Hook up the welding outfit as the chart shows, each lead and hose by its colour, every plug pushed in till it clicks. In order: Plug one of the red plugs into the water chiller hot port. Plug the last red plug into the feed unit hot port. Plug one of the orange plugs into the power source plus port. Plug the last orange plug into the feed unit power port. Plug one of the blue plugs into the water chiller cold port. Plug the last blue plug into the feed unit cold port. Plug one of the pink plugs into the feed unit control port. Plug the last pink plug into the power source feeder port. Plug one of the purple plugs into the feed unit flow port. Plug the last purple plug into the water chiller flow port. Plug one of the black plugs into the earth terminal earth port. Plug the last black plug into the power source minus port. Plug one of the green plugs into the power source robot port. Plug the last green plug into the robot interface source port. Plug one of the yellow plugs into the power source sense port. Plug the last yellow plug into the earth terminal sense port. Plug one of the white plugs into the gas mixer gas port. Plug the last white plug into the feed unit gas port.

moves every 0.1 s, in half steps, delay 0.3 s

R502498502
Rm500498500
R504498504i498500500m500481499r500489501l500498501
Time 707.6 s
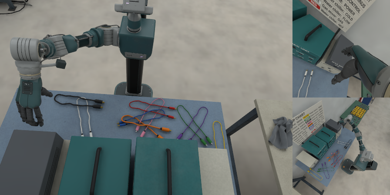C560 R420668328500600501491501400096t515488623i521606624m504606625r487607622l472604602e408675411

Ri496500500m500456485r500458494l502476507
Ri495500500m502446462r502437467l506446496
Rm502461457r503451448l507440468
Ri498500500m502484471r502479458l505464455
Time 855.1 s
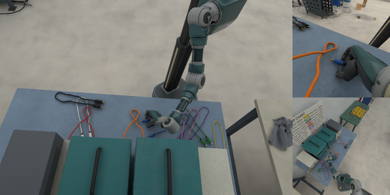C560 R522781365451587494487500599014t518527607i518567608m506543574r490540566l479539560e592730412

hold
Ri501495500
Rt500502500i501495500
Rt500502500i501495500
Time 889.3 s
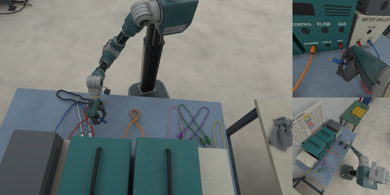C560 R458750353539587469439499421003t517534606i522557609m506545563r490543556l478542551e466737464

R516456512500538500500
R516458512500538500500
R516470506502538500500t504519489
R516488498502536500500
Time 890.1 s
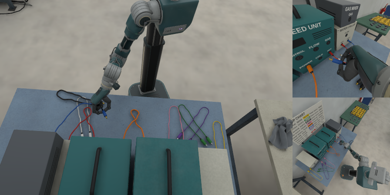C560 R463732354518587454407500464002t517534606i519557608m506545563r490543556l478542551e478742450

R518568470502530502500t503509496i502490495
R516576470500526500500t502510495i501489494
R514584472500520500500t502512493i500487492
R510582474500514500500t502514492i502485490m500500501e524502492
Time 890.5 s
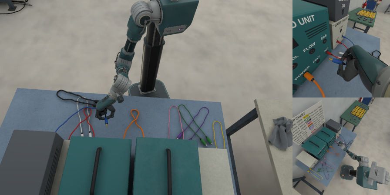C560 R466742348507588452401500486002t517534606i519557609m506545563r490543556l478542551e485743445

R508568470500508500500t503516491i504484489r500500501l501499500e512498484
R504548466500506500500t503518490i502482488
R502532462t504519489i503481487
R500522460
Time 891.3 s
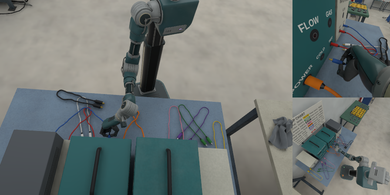C560 R469768332498588453400500504002t517534606i519557609m506545563r490543556l478542551e496743435

Rt502509495i502490494
Rr500500499
hold
Rt502509495
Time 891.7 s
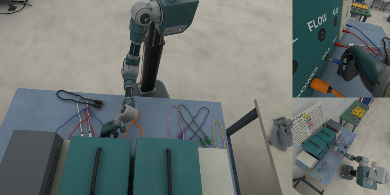C560 R468769329498588452400500504002t517534607i521557609m506545562r490544556l478542550e496742433

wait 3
R500500502498506500500
R500502502498512500500
R500502500500514500500
R500502498500514502500
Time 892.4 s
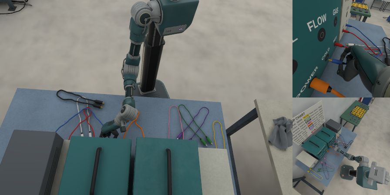C560 R468769329498588452400500504003t517534607i521557609m506545562r490543555l478542550e496742433

R500502494500512500500
R502502494
R500498498500502500500
hold
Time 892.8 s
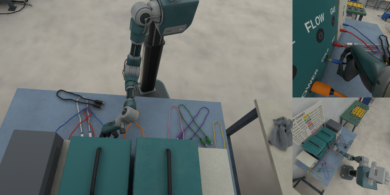C560 R468770328493588452401500514003t517534607i521557609m506545562r490543555l478542550e499741430

hold
R502498502t503509495m500500501l500499500
hold
hold
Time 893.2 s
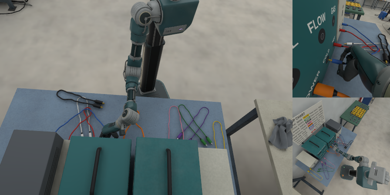C560 R468770327492588453401500516003t517534607i521557609m506545562r490543555l478542550e499741429

hold
hold
hold
hold
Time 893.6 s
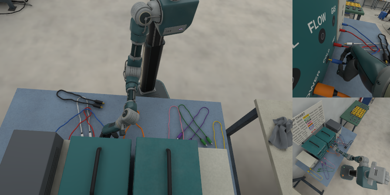C560 R468770327492588453401500516003t518534607i521557609m506545563r490543555l478542550e499741429

hold
R502500500
R502500498
R502498496
R502498494
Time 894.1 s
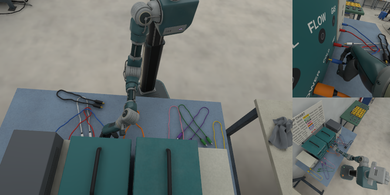C560 R468771327492588453401500516003t518534607i521557609m506545563r490543555l478542550e499741429

R502498496
R502498496
Rt504510495i500489494r500500501
Rt504512493i500487492
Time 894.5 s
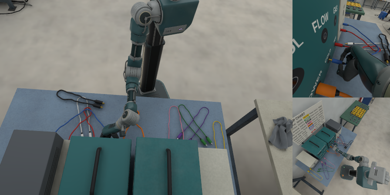C560 R468771326492588453401500516003t518534606i521557609m506545563r490543555l478542550e500740427

Rt504514492i500485490
Rt504516491i501484489
Rt504518490i502483489
Rt505520488i504482488
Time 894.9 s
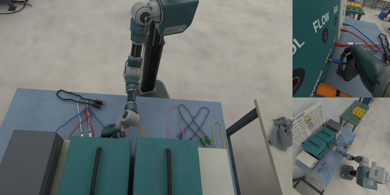C560 R468771326492588453401500516003t518534606i520557609m506545563r490543556l478541550e500740427

hold
R498494500498500500500
R498494500498498500500
R498492498500496500500
R498492496500496500500
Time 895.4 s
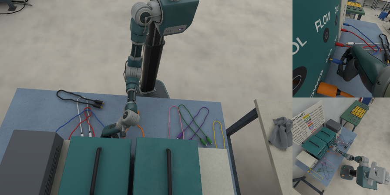C560 R468771325492588453401500515002t518534606i518557608m506545563r490543556l478541550e500740427

R498492494
R500494492498498500500
R500494490
R500496490
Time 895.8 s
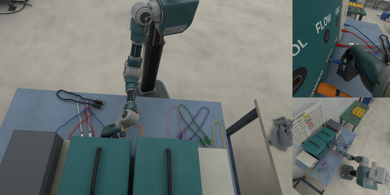C560 R468770325494588453401500513002t517534606i518557608m506545563r490543556l478541550e499740427

R500494488
R500494486
R500496484
R502496484
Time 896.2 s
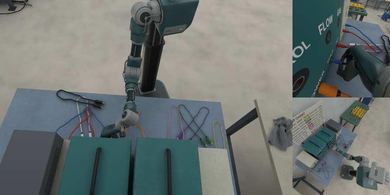C560 R468770324494588452401500512002t517534606i518557608m506545563r490543556l478541550e499740426

R502496484
R502496482
Rt503519489i504481487
hold
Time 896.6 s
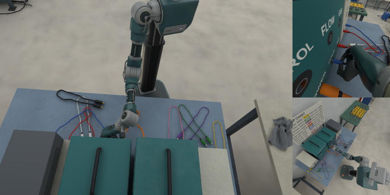C560 R468770323494588452401500512002t517534606i518557608m506545563r490543556l478541550e499739425

hold
hold
R504496498
R504496504t503514492i503485491
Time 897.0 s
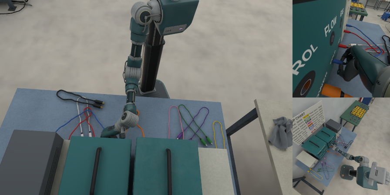C560 R468770322494588452401500512002t516534606i519557608m506545563r490543556l478541550e499739424

R502498504t501505498i501494498
Rt500499500i500501500
hold
Rt500498500i500501499
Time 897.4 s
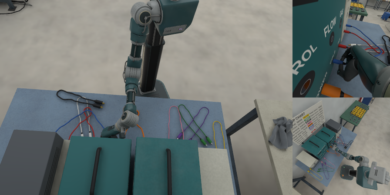C560 R468770322494587452401500512003t516534606i518557609m506545563r490543556l478541550e499739425

Rt500497500i500501499
Rt500494501i499506499m500499502r500499501l500499501
Rt500491501i498511499m500499505r500500503l500499503
Rt501495500i499509500m500498507r500499504l501498506
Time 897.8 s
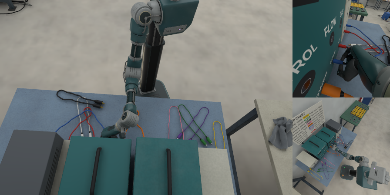C560 R468770322494587452401500512006t516532606i518560608m506545563r490543556l478541550e499739425

Rt501499499i500503500m500499507l501500504
R502496504m500500506r500497504l501500502
R502486510i500499500r500498504l500500502
R504474516e492502506
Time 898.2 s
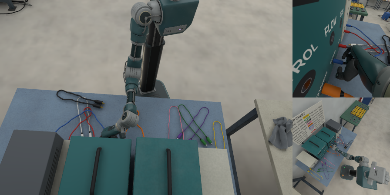C560 R468770322494587452401500512017t517524607i517570608m506543570r490542560l478540555e499739425

R504462524r500500502e490504510
R504456530r500500502l501500502
R504452542500498500500r500500502
R504452552500496500500
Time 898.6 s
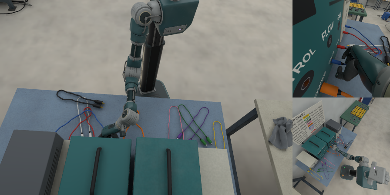C560 R469766324494587452401500512016t517525606i517569608m506544574r490540564l478540557e499740426

R504450564500494500500
R504450574500494500500
R504452578500494500500e482514550
R506454574500492500500
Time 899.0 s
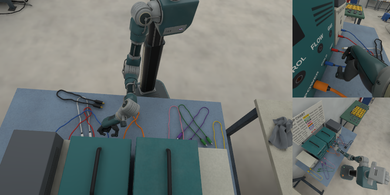C560 R469755335495587452400500510016t517525606i517569608m506544574r490540566l479540559e497743434

R504458564
R504466552502496500500
R502482530
R502494512
